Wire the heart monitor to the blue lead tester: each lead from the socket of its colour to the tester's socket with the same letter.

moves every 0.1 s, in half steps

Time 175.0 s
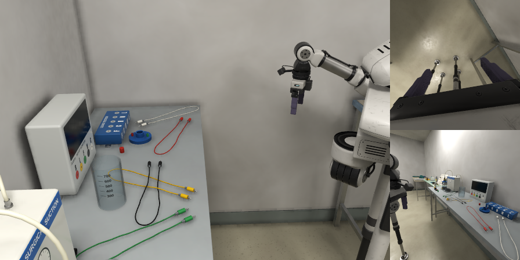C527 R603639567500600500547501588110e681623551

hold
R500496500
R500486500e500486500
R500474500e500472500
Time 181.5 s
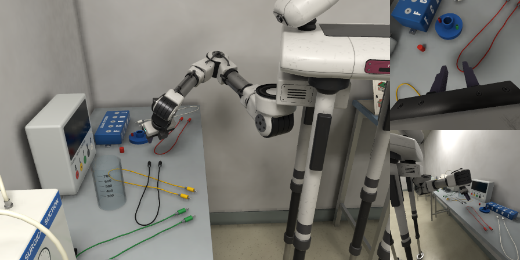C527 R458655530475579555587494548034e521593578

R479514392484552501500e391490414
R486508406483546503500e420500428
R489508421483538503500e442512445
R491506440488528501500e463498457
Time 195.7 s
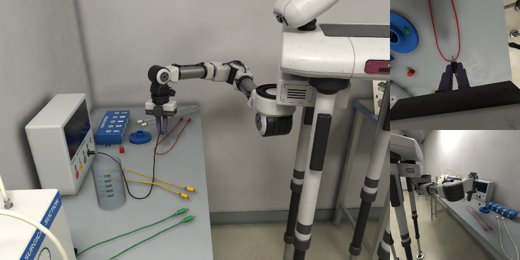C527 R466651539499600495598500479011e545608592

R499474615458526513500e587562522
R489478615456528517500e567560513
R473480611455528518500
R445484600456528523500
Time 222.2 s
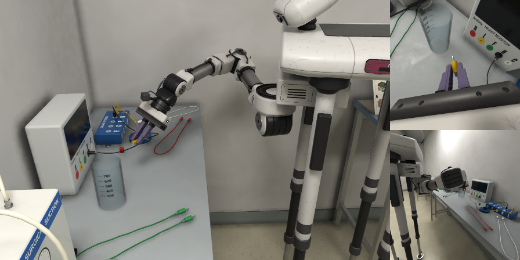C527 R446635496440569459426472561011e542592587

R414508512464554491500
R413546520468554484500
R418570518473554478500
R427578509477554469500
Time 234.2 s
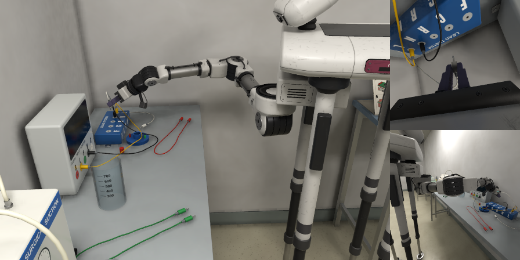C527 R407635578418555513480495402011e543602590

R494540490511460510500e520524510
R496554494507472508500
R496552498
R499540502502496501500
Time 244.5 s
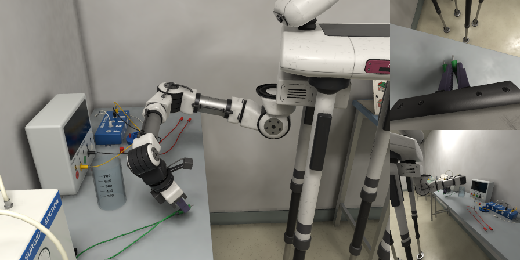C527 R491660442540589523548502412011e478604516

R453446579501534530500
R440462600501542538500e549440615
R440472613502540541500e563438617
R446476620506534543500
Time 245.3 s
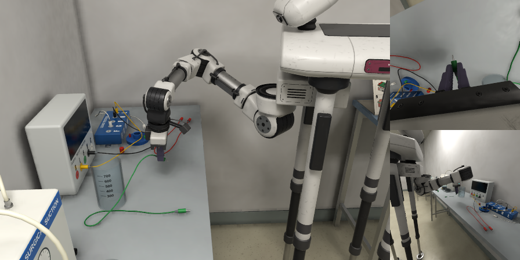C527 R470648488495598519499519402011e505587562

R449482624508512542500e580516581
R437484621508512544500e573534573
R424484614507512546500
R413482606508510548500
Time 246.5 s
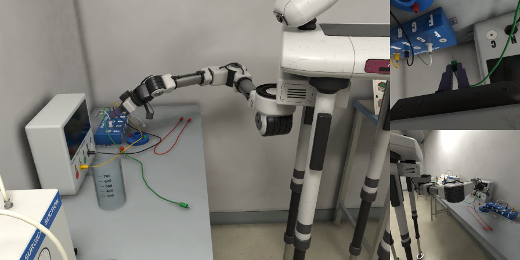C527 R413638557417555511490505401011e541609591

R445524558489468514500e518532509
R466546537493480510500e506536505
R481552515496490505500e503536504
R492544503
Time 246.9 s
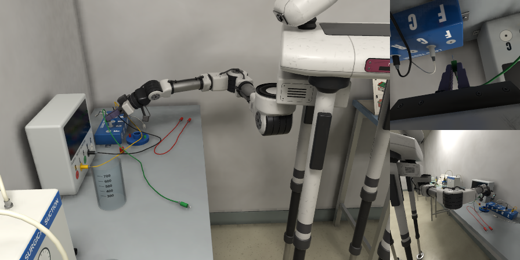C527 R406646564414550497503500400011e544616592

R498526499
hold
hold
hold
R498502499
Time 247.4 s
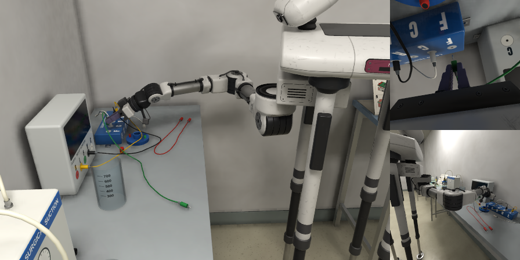C527 R406648564414551497503500400011e543618592

R499506497
R499510497
R499512497
R500512500
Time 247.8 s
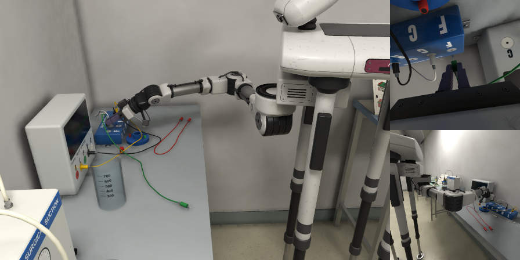C527 R406650564414551497503500400011e543619592

R500512500
R500512500
R500512500
R500512500
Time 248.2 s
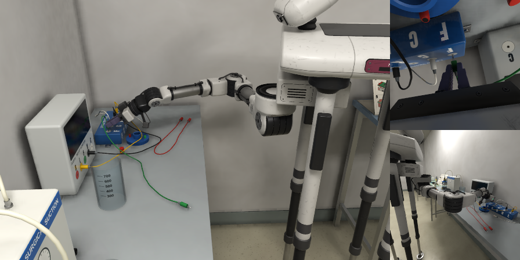C527 R406653564414551497503500400011e543621592

R500510500
R499512502
R499516502500500500500
R499518502
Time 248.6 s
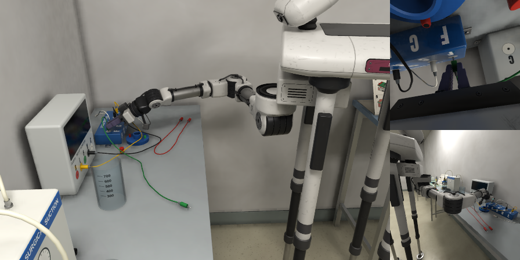C527 R406654563413549497504500400011e543623592

R499522502
R499520502
R499526502
R499530502
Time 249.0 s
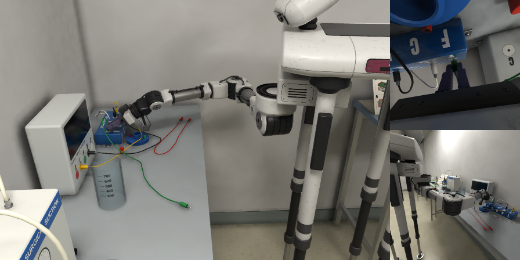C527 R406655563412548497504500400011e544625593

R497534501
R497504501499500497500
R497498501500500496500
hold
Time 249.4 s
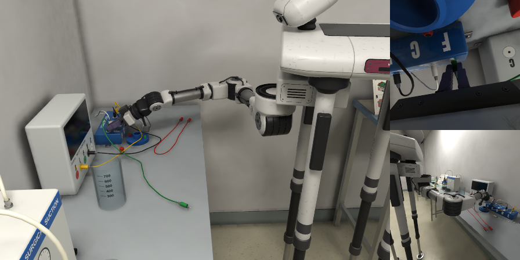C527 R406656563413549496504500400011e544624593

hold
hold
hold
R500500500500500500500
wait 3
R500500500500500500513
hold
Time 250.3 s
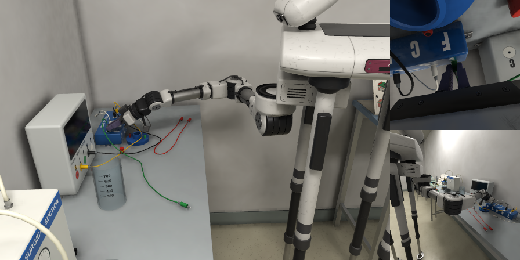C527 R406656563413550497504500400011e543624592

hold
hold
R503498499
R520488501
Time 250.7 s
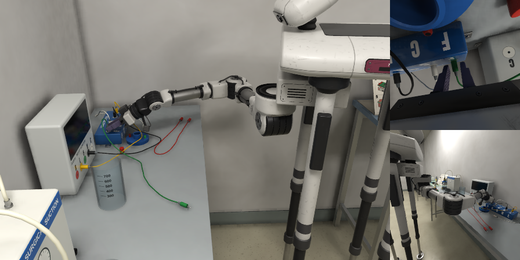C527 R407656563413550497504500400024e543624593

R541476498499502497500
R561474476498506486500
R572480448496510471510
R575494419492514456500
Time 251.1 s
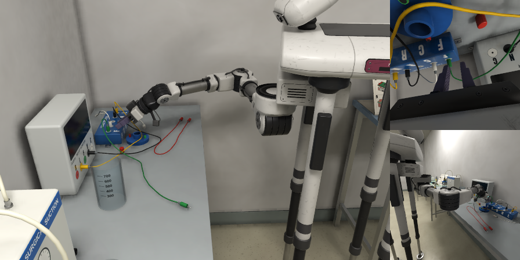C527 R420651556421562500498497400025e549616594

R575506396490518444500
R577510384487520440500
R578510380484518441500e428436465
R578510380483516443500e426446460
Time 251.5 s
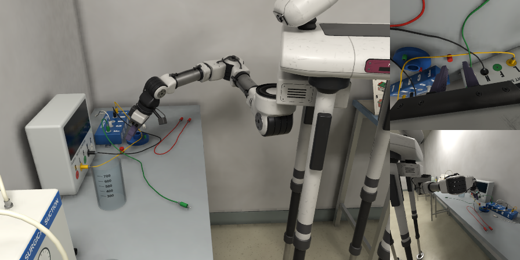C527 R437653532453589501481491402034e537600588

R577510379482516445500e424466459
R575512378482516449500e426482460
R575514378483516454500e430494461
R577514379483514454500e431502460
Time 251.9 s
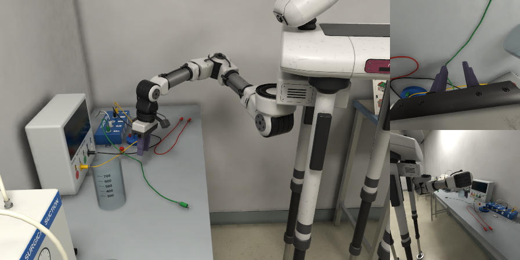C527 R453655507487599493466489407034e522595580

R577514379484512455500e430510457
R574512380485512457500e432514456
R576510381487512458500e434518452
R573508387487512458500e436522449
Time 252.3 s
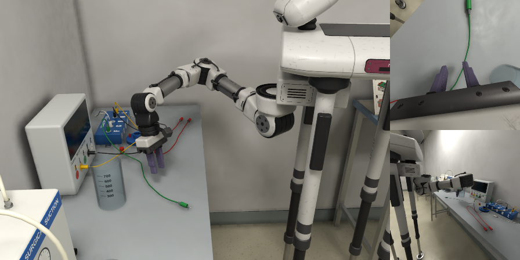C527 R469658481517597483455493411034e508598570

R566508392488512461500e441526451
R557506405490512466500e450526456
R549504422492510471500e460528463
R537502442494506479500e470524470
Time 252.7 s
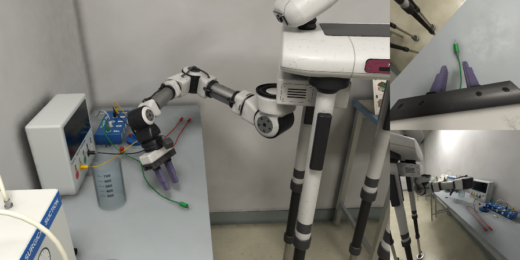C527 R481659462538589475447499416034e497603560

R525502459496504485500e479518479
R513502477e490506488
R504500493497502496500
hold
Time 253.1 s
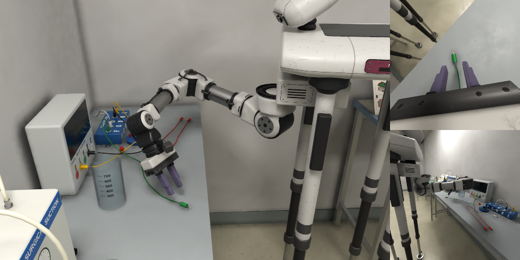C527 R484659458542586472445501417034e494605557

hold
R506514496
R515530492
R518536491
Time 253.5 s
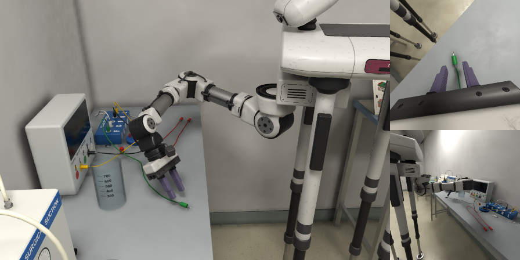C527 R486663457542586472445500417034e494607557

R516534490e495508496
R513530491
R512524493501500503500
R509518495
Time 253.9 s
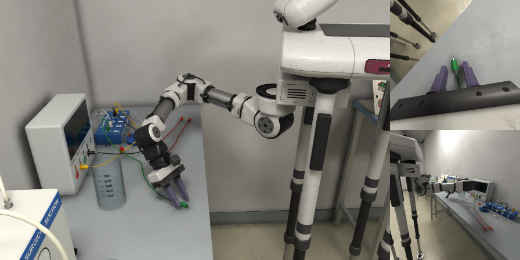C527 R489669455542587473445500416034e493609557

R505512498500500500500
R503506499
hold
R500500500500500500466
hold
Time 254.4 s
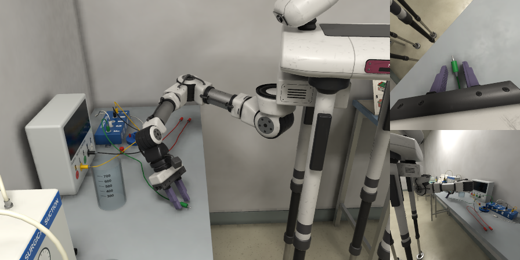C527 R489670455542587473445500416034e493610557

hold
hold
hold
hold
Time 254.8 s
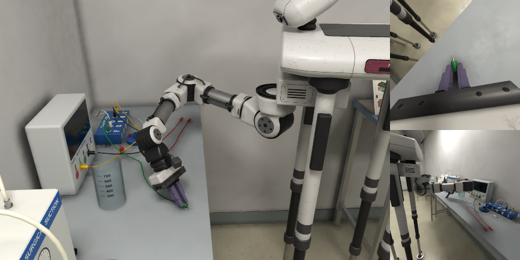C527 R489670455542586473445500416011e493610557

hold
hold
R500476500
R499448502501502503500e507472504
R497426510503512508500e522448515
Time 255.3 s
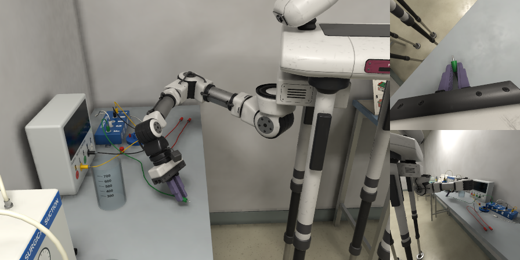C527 R489663455540587472444500417011e493607557

R494412522504524515500e543428530
R490412544506540525500
R486418566506552534500e597442576
R481428589501554538500
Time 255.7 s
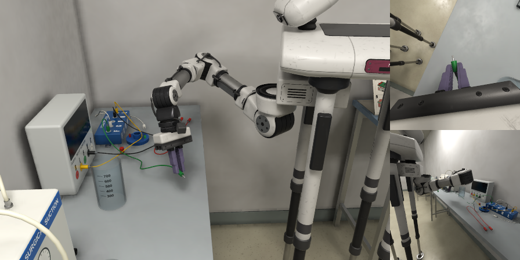C527 R486644467511594467422487439011e508592568

R478438605497552538500
R472450613495554538500e657484579
R465462614493554537500e656496563
R446484603490558531500e627506544
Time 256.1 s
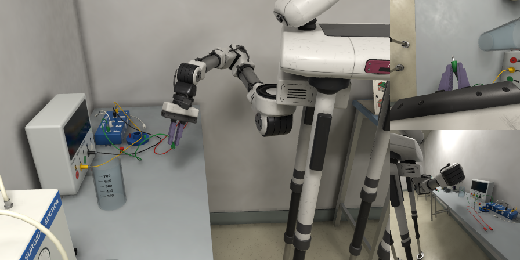C527 R481635488475591466411465470011e541589586

R426508588483562525500e590512526
R409534569476564517500e544514515
R401552552471562515500e505518507
R400556536472556513500e476520504
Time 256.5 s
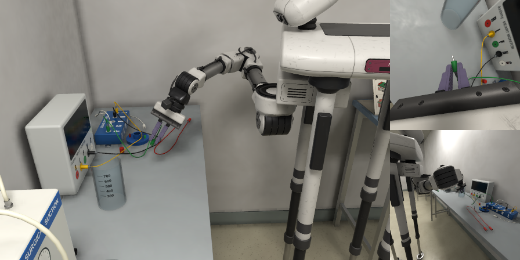C527 R460642505445578470416451525011e552592590

R406554523475552510500
R411550519477552507500
R413546515477554502500
R415538510478560496500
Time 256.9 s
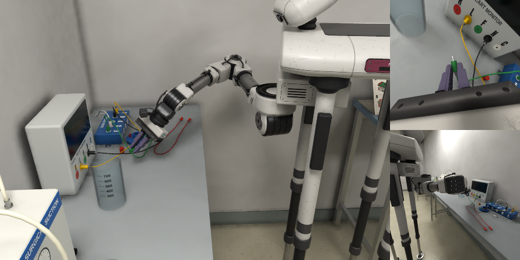C527 R441652509433572481436457563011e540600589

R420530505478564491500
R428518498475564483500e406516461
R438508490474560476500e408502451
R445502484473556473500e419500452
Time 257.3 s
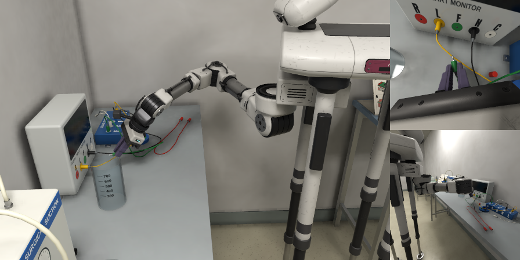C527 R426655508440580497468478592011e520604581

R450500484471552477500
R449502486473542482500
R446508487477532487500
R453512492486520493500
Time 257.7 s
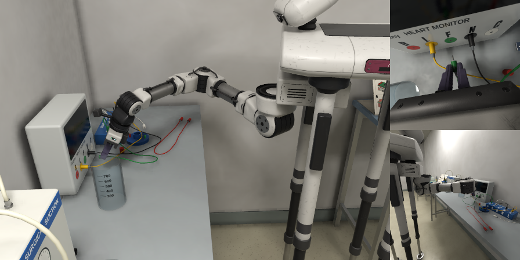C527 R414656505450587498495499600011e507607572

R462514497
R480508499
R494502499500500500500
hold
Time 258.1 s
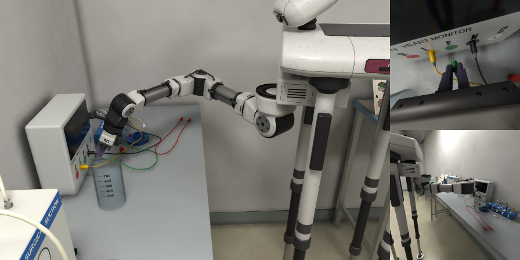C527 R410658505450587498497500600011e504609570

R500500500
hold
R496502500e497494496
R490502502
R488500501
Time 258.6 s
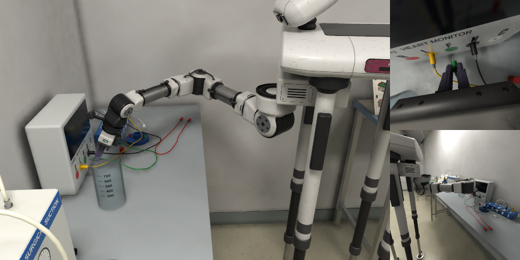C527 R409658505450587498497500600011e504609569

R489500499
R489500499
R489500499
R489500499
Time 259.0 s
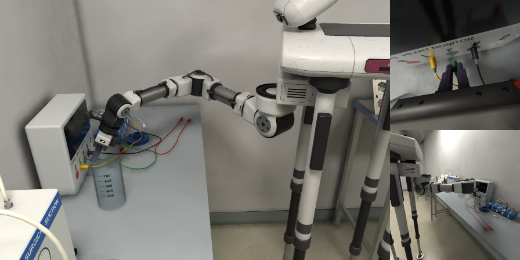C527 R407658505450587498497500600011e502609568

R489500499
R488500501
R488500501
R487498498
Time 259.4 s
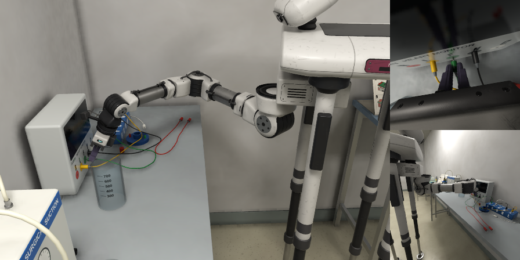C527 R405658505451587499497500600011e501610567

R486500497
R486500497
R485500499
R480500499
